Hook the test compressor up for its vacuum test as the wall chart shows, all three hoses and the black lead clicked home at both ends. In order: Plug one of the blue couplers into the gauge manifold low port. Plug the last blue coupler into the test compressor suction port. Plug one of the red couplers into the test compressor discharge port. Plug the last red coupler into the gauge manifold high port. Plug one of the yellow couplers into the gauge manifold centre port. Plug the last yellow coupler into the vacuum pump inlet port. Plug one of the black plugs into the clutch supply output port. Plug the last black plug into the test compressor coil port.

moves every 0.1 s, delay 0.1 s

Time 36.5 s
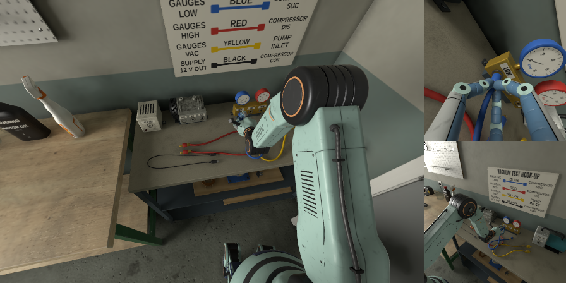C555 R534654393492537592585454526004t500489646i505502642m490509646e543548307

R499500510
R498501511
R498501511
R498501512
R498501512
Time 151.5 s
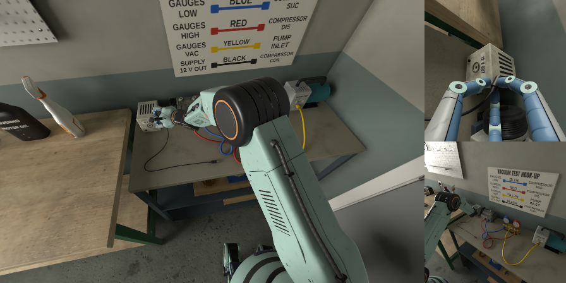C555 R432641384427546551531456584016t500483646i512505644m484508646e511551300

R499502501i502504502
R499501501t500504500i503504502m504498500
R499499501499500500500t500499500m501500500
R499498500t500504498i495497498m505497497
R500498500t500508496i489493495m510494494
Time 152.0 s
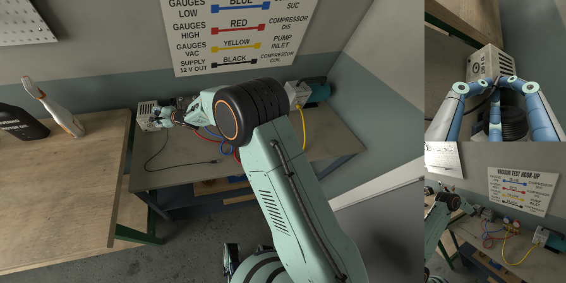C555 R431641384427547550530456585014t500486646i515509646m488507646e511551300

Rt500507497i491494496m508495496
Rt500507497i491494495m509495495
Rt500509496i489494494m510494494
Rt500510495i488493493m511493493
R500500500
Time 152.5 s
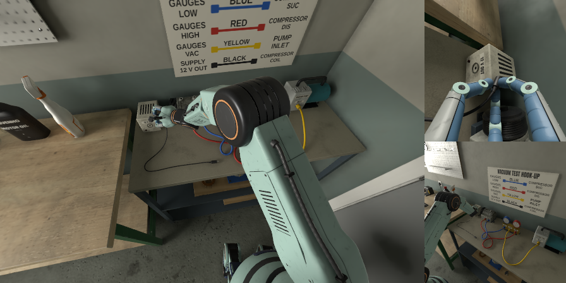C555 R431641384427547550530456585009t500488645i512507645m490506645e511551300

hold
R502499498
R504497494
R507496486501503501500
R508498479501506501500
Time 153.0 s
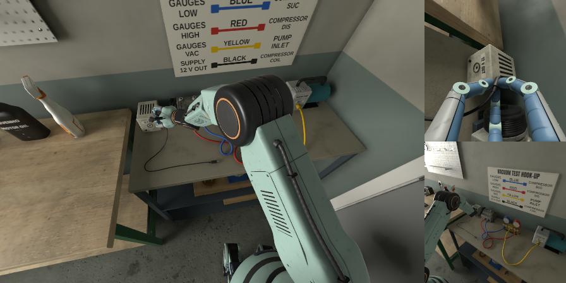C555 R433640381428546552532456584009t500488645i512507645m490506645e512548298

R503502477501510501500
R496508478502514502500i487492492m511493493
R491512481503516502500t500511494i485491491m513492492
R488513484503518502500t500513493i483490489m515491490
R487513485503519502500m516490490
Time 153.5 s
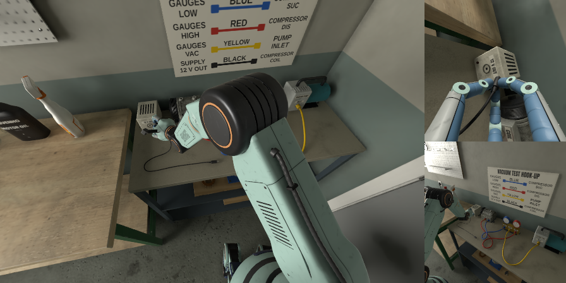C555 R432643370442542570554455571009t500488645i512507645m490506645e504546291

R486514485504519502500t500513493i483490489
R486514487504518502500
R485514490503518502500
R485515494503519502500
R485516499504518502500
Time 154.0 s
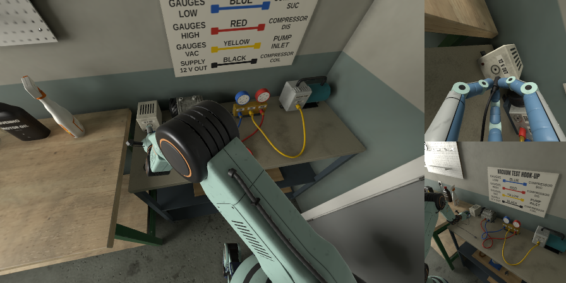C555 R425651365468535588575453546008t500488645i512507645m490506645e487557285

R487514505503514501500
R490511509502510501500
R494506509501506501500
R497503507
R499501504
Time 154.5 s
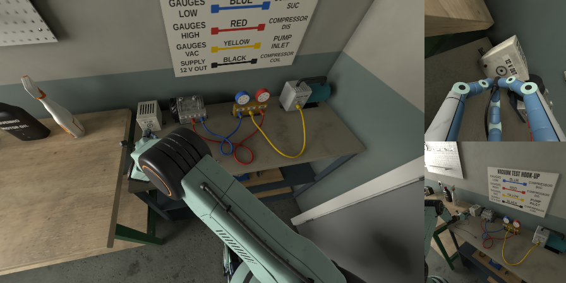C555 R421656369483532593582453531008t500488645i512507645m490506645e479568284

R500501502
hold
hold
Rt500516491i480488486m519489486
R500500501501500501500t500518489i477487484m522488484
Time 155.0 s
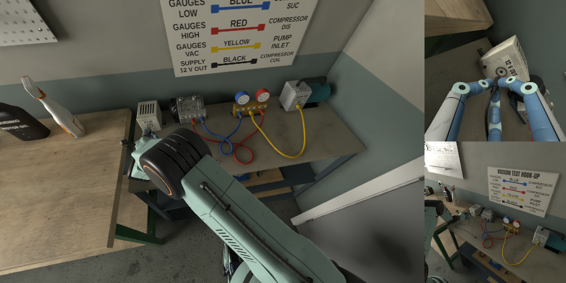C555 R421656369483532593582453531008t500488645i512507645m490506645e479568284

R500500502503499501500m522487484
R499500504504499500500
R499500505504499500500
R499500505503499501500
R500500505502499501500
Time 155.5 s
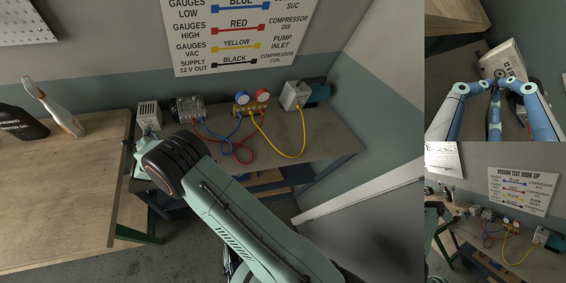C555 R421656372481527595583452530008t500489645i512507645m491506644e479571285

R499500505
R499500505
R499500505
R499500505
R499500505
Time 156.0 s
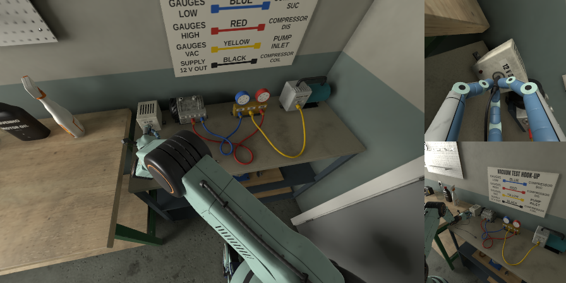C555 R420656374480526595582452530008t500489645i512507645m491506644e479573286

R499500506
R499500507
R499500509
R499500510
R499500511
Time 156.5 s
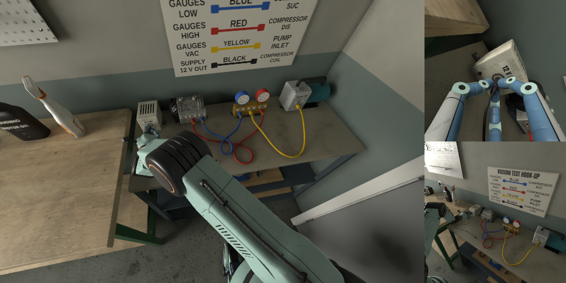C555 R419656376480526595582452530008t500489645i511507645m490505644e479573287

R499500511
R499500508
R499500507
R500500506
R500500504
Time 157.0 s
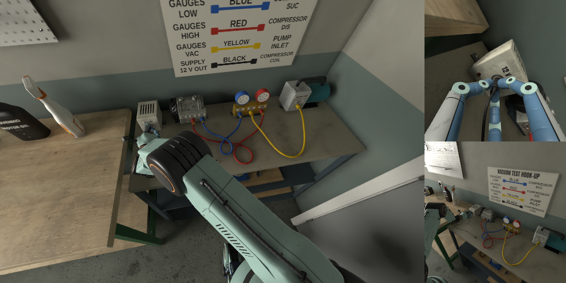C555 R419656377480526595582452530008t500488645i511507644m490505644e480574288

R500500502
R501500500
R501500499
R501500497
R501500496
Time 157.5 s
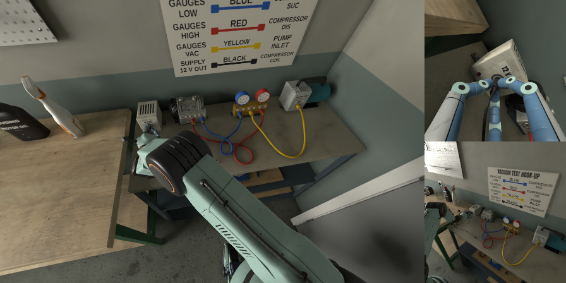C555 R420656376480525595582452530008t500488645i511507645m490505644e480573287

hold
R501500497
hold
hold
R501499496t500509496i487493493m512493493
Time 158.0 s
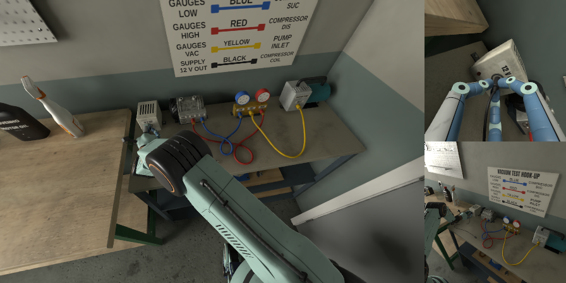C555 R420656376480525595582452530008t500488645i512507645m491505644e480573286

R501496495t500499500i499500500m501500500
R501489493t500498500i502501500m498501500
R503483490500501500500t500498499
R508480489499505501500
R512484488498509501500t500499500m498501500
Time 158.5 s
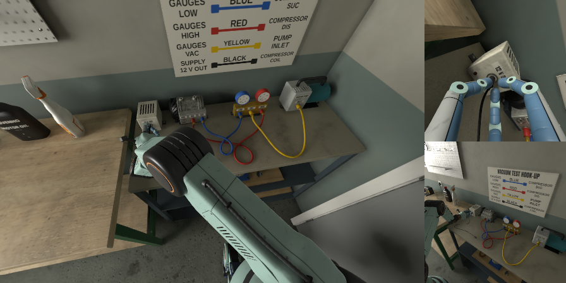C555 R422650372483526595584453528012t500486645i513508645m489506645e480567285

R516488487498514502500t500497501i502501501m497502501
R521492486497517503500i502501501m496503501
R523494486497518503500t500497501i502501501m497502501
R524495486496519502500t500498501
R523498486496519502500
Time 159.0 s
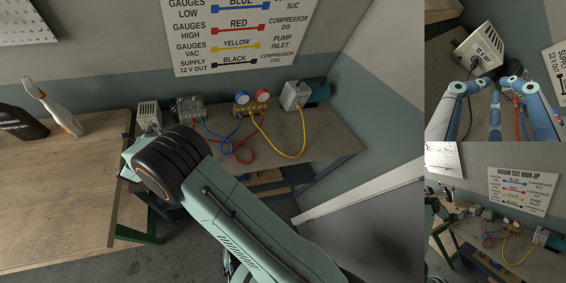C555 R434645365510531595590458504019t500482646i515509646m485509646e479561279

R523501486496519502500m499501501
R524503486496520502500i501500500
R524503486497520503500
R523503486497519503500
R523503486496519502500
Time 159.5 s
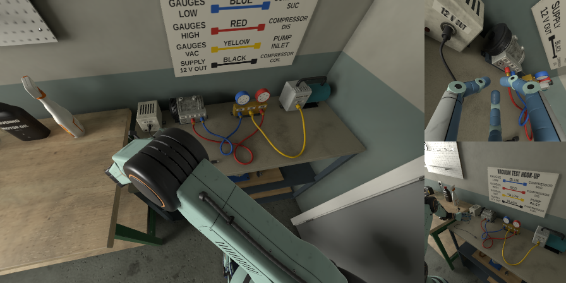C555 R447646357539538584589462475021t500481646i516509646m484510647e478561277

R524503487496519502500
R524503487496519502500
R524503487496519503500
R524503487496519503500
R524503487496519502500
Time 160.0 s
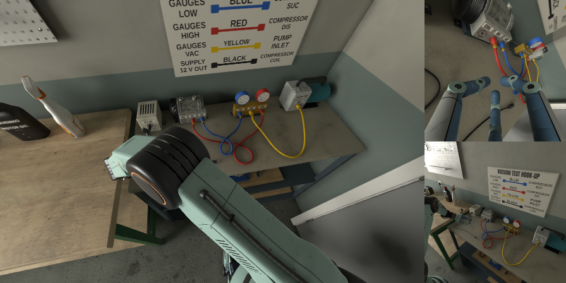C555 R461648349563546563578463449021t500481646i516509646m484510647e479561279

R525503487496519502500
R525503487496519502500
R525502488496519503500
R524502488496519503500
R524503488496519502500
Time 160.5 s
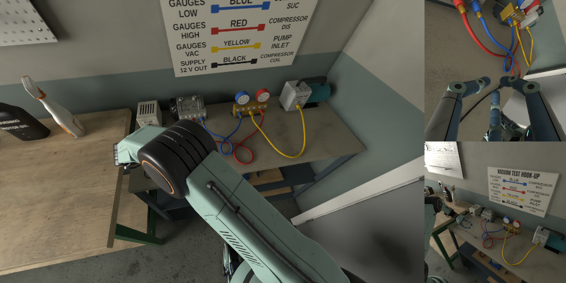C555 R475649341578553534557462427021t500481646i516509646m484510647e483560283

R524503488496518502500
R522502489497517502500
R517501491498513501500
R511501494498508501500
R505500497499504501500
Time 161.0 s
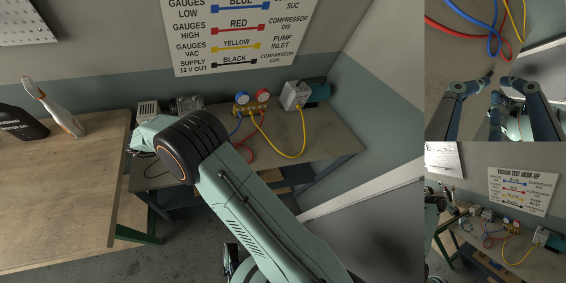C555 R485651334582557510538460417021t500481646i516509646m484510647e487559288

hold
hold
R505504501
R511509502499500500500
R516515503
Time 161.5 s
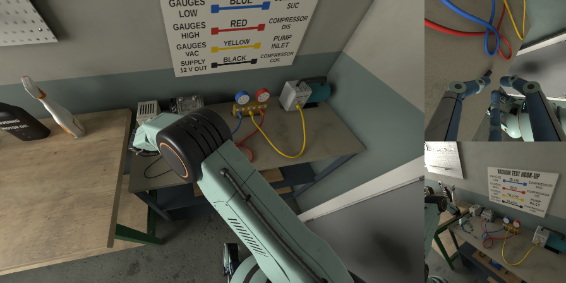C555 R488652335582557508537459417021t500481646i516509646m484510647e489559289

R519518503
R517517502
R513515502
R509513501
R505511500
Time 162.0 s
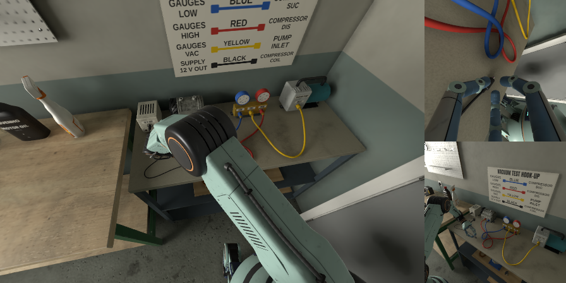C555 R496661336582557508537459417021t500481646i516509646m484510647e490562292

R502508500
R500505500t500505500i496498500m504497500
hold
R500502500m504497500
R500503500t500499500i496498500m500499500
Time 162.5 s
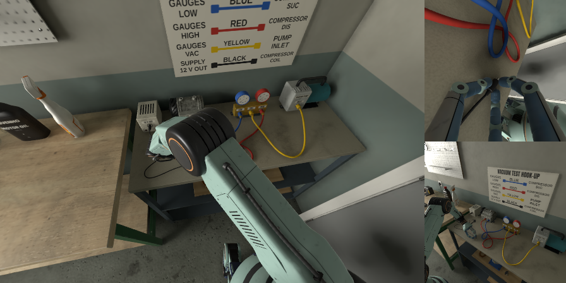C555 R496663336582557508537459417014t500486647i513507646m487509647e490563293

R500503500t500501500i498499500m501498499
R500503500t500503499i496498498m505495497
Rt500506498i493496496m509492495
R500503499
hold
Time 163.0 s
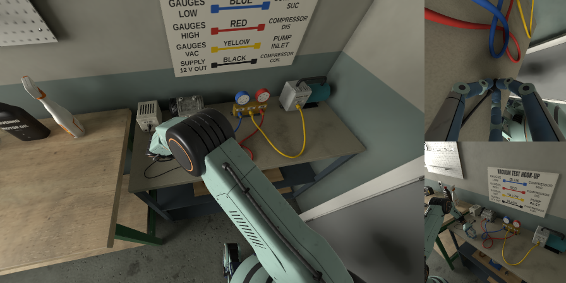C555 R496664336582557508537459417007t500488646i507504644m489510647e490564293

hold
R499498499
R498492499
R497484499i500501500m505492496
R496479499t500504498i502502501m504492497
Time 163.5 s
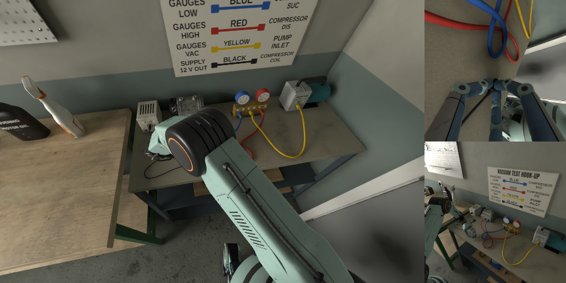C555 R496660335582557508537459417007t500487646i506503643m489509646e491561292

R496482500
R497487500t500503498i502501501m502493498
Ri502501501m502494498
hold
R500500500t500504499
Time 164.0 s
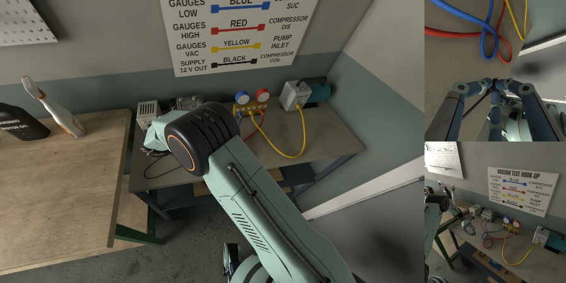C555 R494655335582557508537459417010t500486646i508505644m488508647e491558290

hold
hold
R497499502500497500500
R494497504500494500500
R491494506500489500500
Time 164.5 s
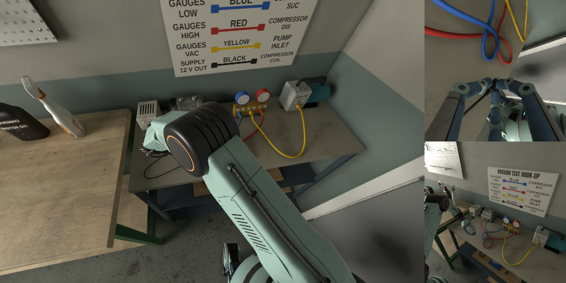C555 R493654336581557512541459418010t500486647i509505645m487508647e491558289

R488492508500485500500
R486492509500482500500
R485491510500481500500
R485491511500481500500
R485491511500481500500
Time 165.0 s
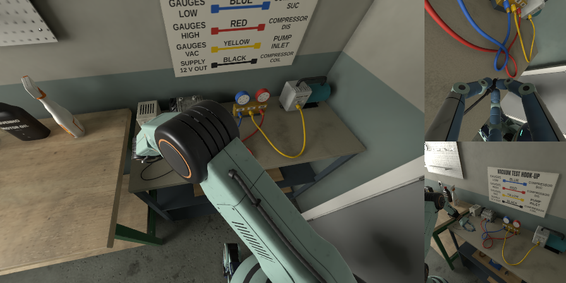C555 R485649342573557537565459436010t500486647i509505645m487508647e490552284

R485491510500482500500
R485491510500482500500
R486492510501481500500
R487492509501481500500
R488494507500481500500
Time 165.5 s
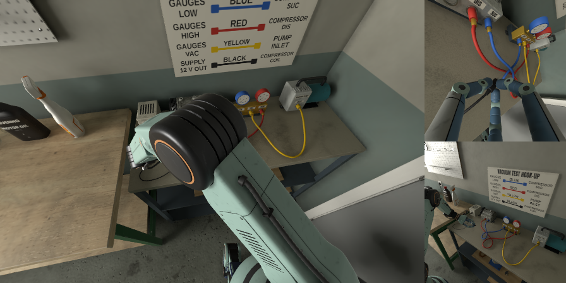C555 R477645349556557560583458462010t500486647i509505645m487508647e492545280

R488495506500481500500
R489495505500482500500
R489496505500481500500
R489496505500481501500
R490496505500482501500
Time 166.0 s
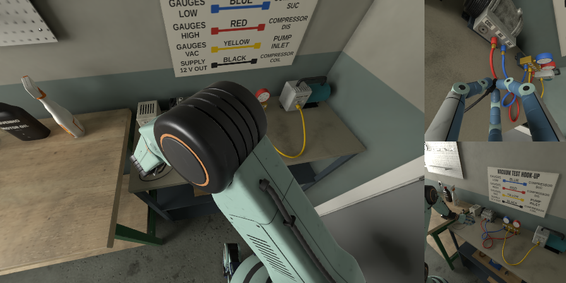C555 R470642352531557576591459494010t500486647i509505645m487508647e496538277

R490495505500482500500
R489496505500481500500
R490496505500481500500
R490495505500481500500
R490496506500481500500
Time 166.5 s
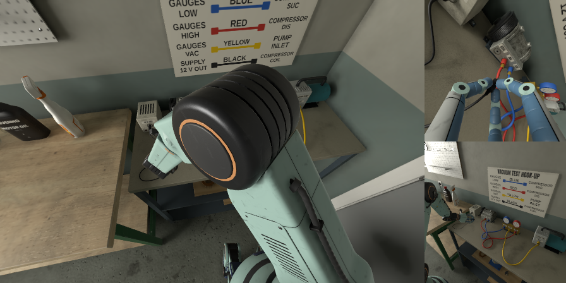C555 R463640355503557582587458525010t500486647i509505645m487508647e503533277

R489496506500481501500
R490496506500482501500t500505497i499499499
R490495506500482500500t500506497m505495497
R489495506500481500500i498498499
R489496506500481500500t500507497i497498499m507494497
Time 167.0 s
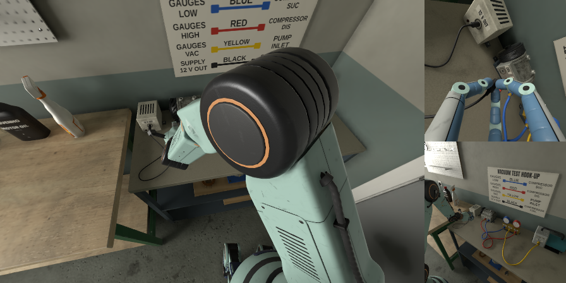C555 R457638358475557578573458554009t500486646i508504644m487508647e510530278

R489496507500481500500i497498499m507493496
R489495508500481501500
R489495508500481501500m507492496
R488496510500482500500
R486498515500484500500
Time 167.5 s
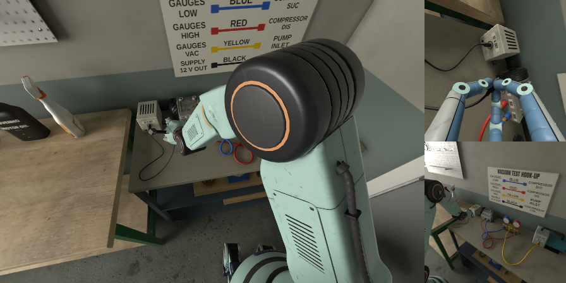C555 R450636362450557565550458576006t500487646i505503643m488509647e516530282

R484499521500487501500
R483499525500489501500
R481499526500489500500
R482500526500490500500
R484500524500491500500
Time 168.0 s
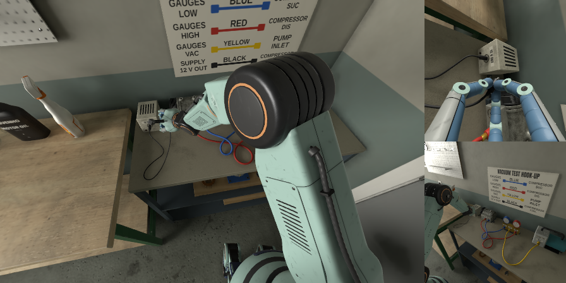C555 R440635375437557553533459585006t500487646i505503643m488509647e515538291

R487500518500493500500
R492500512500495500500
R496499506t500505497i501501500m505492496
Rt500503498i503502501m502494497
Rm502494498
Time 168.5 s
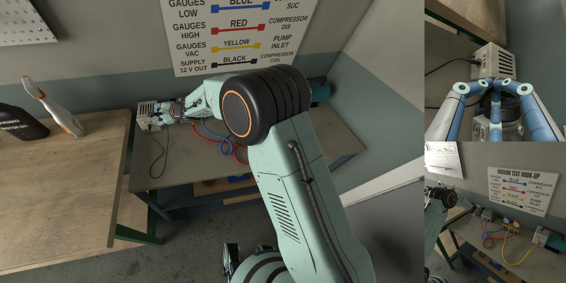C555 R436635381433557548527459587007t500486646i506503643m488508647e514543295

Rm502495498
Rt500504499
hold
R497502502500499500500
R494503504
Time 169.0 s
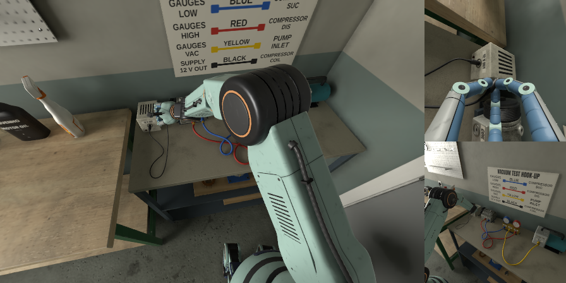C555 R435635381433557547526459587009t500486647i508504644m487508647e514544295

R490505506500498500500
R488506507500497501500
R491507506
R495506504
R497505502
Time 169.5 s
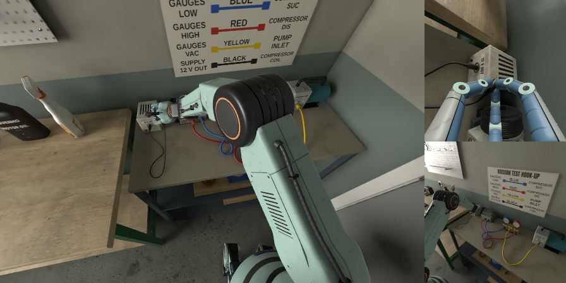C555 R431639384431557545524459588010t500486647i508504644m487508647e511549298

R498504501t500503499m503497499
R500505499501500501500t500501499m501499499
R501506499502500503500t500498500i501501500m498500500
R502507499503501504500t500496500i503502500m496500500
R503506499503501505500m496500500
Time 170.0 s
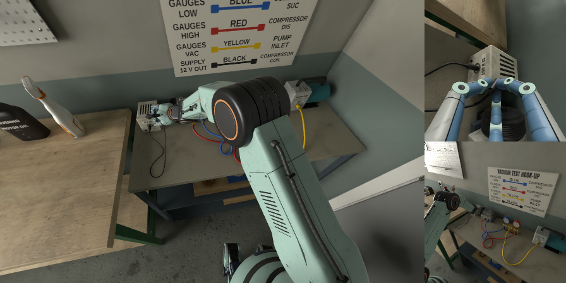C555 R431640384429553547526457587014t500485646i511506645m486509647e511551299

R503505499503501505500
R503505500503501504500
R502503500502501502500
R501502500
Ri496497498
